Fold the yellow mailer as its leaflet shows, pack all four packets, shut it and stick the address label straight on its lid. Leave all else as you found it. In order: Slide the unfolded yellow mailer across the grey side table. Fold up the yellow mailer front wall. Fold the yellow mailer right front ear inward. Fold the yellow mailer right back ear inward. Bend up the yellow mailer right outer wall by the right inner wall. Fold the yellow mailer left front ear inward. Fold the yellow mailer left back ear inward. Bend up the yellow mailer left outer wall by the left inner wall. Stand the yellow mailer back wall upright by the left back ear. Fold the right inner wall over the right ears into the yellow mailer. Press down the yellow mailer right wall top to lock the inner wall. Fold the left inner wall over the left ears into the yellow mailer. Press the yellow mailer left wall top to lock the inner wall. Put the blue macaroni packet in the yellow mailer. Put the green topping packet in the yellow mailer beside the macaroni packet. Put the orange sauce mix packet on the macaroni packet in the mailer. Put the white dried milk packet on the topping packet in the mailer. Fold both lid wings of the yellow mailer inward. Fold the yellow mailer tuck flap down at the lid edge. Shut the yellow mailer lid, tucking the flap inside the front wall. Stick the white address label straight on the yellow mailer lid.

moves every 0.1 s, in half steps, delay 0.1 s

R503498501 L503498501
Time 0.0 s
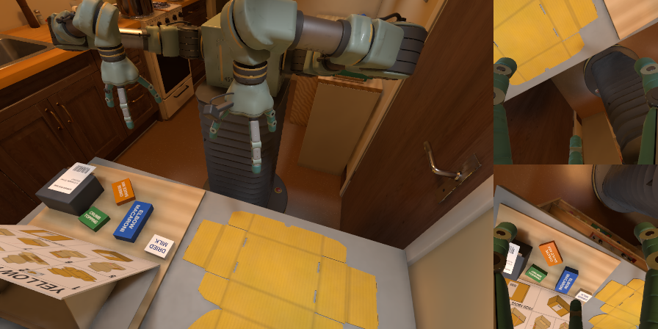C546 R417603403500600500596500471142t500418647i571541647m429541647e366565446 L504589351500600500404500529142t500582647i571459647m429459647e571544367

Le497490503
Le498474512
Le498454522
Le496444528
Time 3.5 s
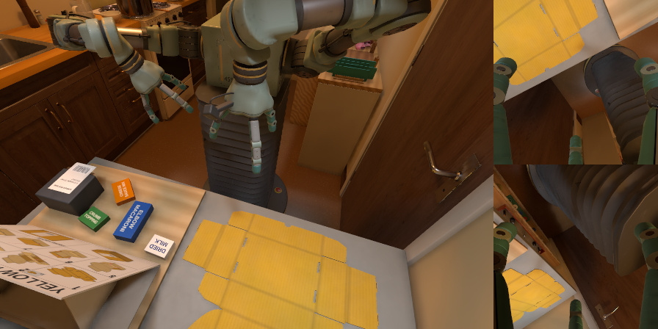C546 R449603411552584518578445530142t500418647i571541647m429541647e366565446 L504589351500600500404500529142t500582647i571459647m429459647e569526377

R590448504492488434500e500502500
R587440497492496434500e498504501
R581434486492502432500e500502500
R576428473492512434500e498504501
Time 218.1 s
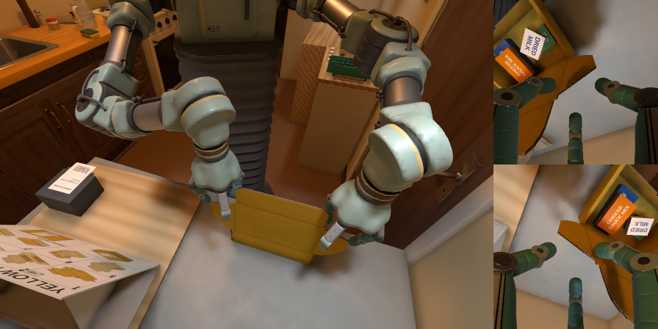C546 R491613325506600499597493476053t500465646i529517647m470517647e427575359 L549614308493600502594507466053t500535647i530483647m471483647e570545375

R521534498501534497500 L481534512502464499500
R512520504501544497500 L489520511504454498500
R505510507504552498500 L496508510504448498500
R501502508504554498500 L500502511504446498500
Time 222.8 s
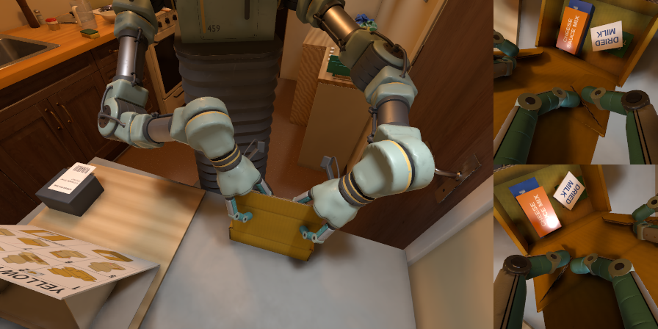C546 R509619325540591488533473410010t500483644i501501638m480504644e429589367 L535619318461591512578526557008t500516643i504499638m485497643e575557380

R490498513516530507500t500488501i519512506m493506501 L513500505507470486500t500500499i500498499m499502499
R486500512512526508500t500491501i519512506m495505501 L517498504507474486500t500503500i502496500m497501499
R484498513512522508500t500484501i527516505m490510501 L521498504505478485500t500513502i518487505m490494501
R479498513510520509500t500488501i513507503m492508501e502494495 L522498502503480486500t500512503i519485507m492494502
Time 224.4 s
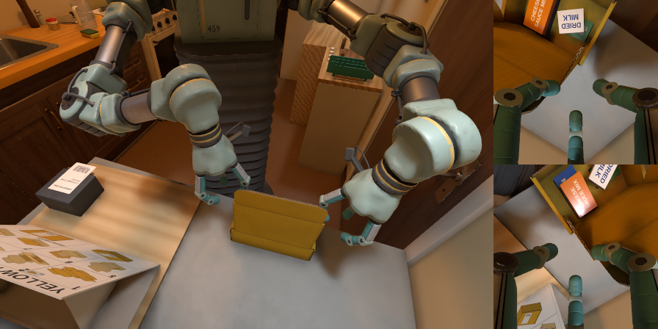C546 R490610332520598494522489403048t500466646i527516646m473515646e416575360 L554610313480598506573510568048t500533646i528484646m473485646e579547379

L515486500t500501500
hold
R499496503
hold
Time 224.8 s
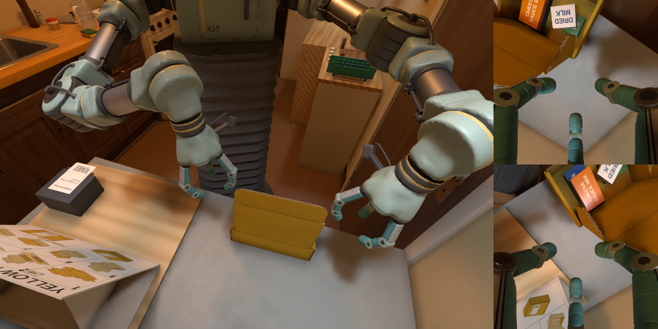C546 R484607334520598494522490403053t500466646i530517647m470517647e411574361 L559607311480598506573510568054t500535646i531482646m470483646e578544379

hold
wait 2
L499498507
L499498507
hold
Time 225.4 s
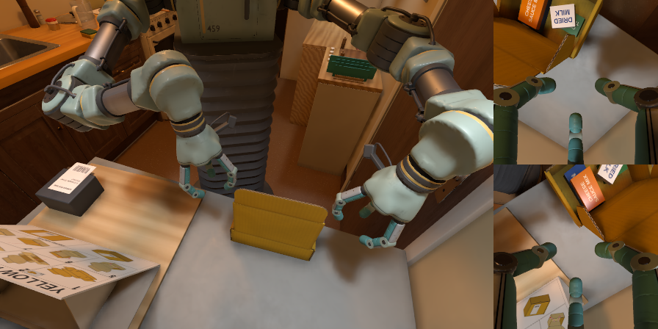C546 R484607334520598494522490403053t500466646i530517647m470517647e411573361 L560607311480598506573510568054t500535646i531482646m470483646e578544379

hold
hold
R499476503t500501500i497498499m502498499 L500504511498508501500t500503500i502499500m497498500
R499454503t500506498i491495497m509495497 L503510514496518502500t500505500i504498500m496498500
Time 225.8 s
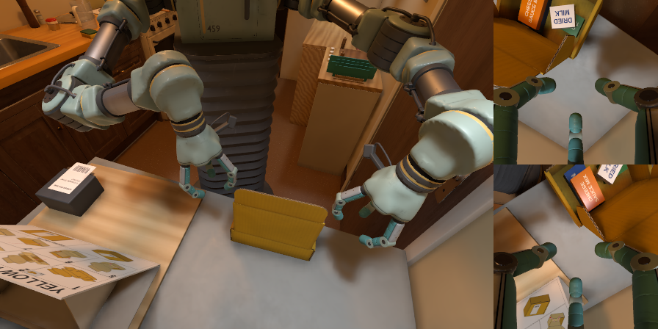C546 R484607334520598494522490403053t500466646i530517647m470517647e411573361 L560607312480598506573510568054t500535646i531482646m470483646e579544379

R499436503t500504500i495497500m504497500 L507518517494526502500t500505500i504498500m495497500
R501428502t500504501i497498501m503499501 L509520518493530503500i503498500
R503428501t500502501i498499501m502499501e506446478 L512522519493530505500t500505500i505497500m495497500
R506430500t500504500i496498500m503498500e512448478 L510522520493530505500i504498500
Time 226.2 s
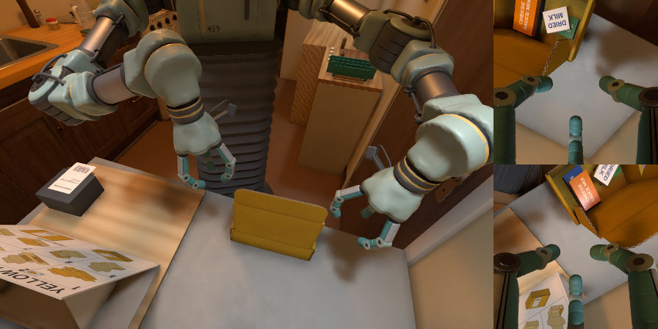C546 R485598334520598494522490403041t500471646i524514647m475514646e410567358 L561610313480598506581513558064t500540646i535480646m465480647e581546380

R517436495t500505500i496498500m504498500e524456479 L510522520493530505500t500506500i506497500m494497500
R530444490501506502500t500505500i496498500m504498500 L510522520493532505500i503498500m496498500
R548456480504518505500t500504500 L510520520493532505500t500506500i505497500m494497500
R565468473506530510500t500504499i494496498m506497498 L509522518493532505500t500504500m497498500
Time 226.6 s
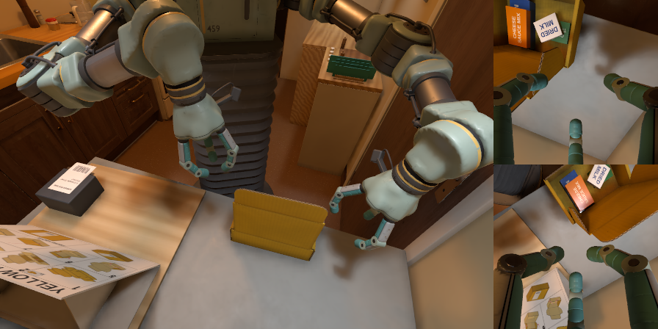C546 R487589333519598494521490403031t500476646i520512647m479512646e412559355 L562613316478597506588517544077t500546646i540477646m460477647e584548382

R585482465508540514500t500502500i499499500m502499500 L509522518493530503500t500506500i506497500m495497500
R600492459509546516500t500503499i496498499m504498499e634450478 L512522519493530503500t500503500i504498500m497498500
R609498455509550516500t500501501i501501501m500500501e653460487 L512520519493530505500t500506500i506497500m494497500
R615502453509550516500t500502499i496498499m503498499 L510522520493532505500t500503500i503498500m497498500
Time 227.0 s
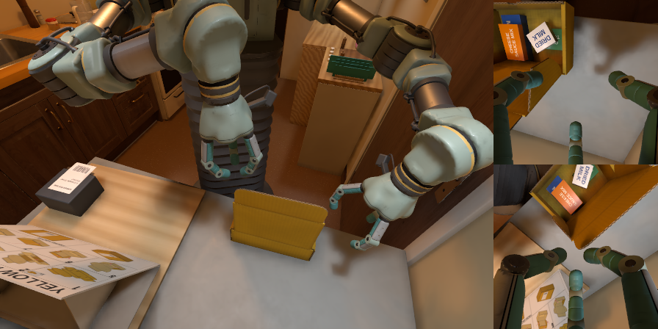C546 R499587327511599496502495400023t500479646i516510646m483510646e426550350 L564617318478597506594520528088t500552646i545474646m455474647e586550384

R613504454509548516500t500500501i501500501m499500501 L508520519493530505500t500507500i506497500m494496500
R608504453508546514500t500502499i497498499m503498499 L508520519493530503500t500502500i502499500m498499500
R581502467505536511500t500499500i500500501m500500501 L509520518493528503500t500507500i506496500m494496500
R549500482t500500501i502501501m499501501 L509520516493530503500t500501500i501499500m498499500
